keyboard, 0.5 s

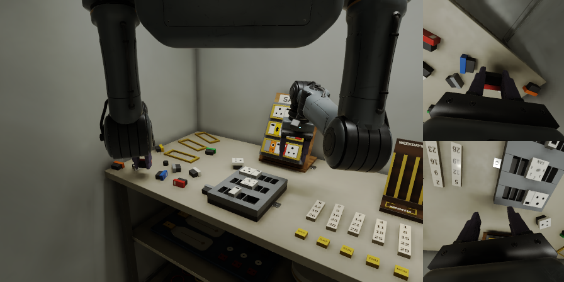R 263 370 841, -7 100 2, -97 -7 22, 60. L -257 444 938, 0 99 12, -99 -2 15, 35. Base. Camera 500, 0 35 94, 100 1 0

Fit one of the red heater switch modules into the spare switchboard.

R> a125 r41 w19 i4 e16 j8 L> d118 r48 s12 i41 e23 l3 x35
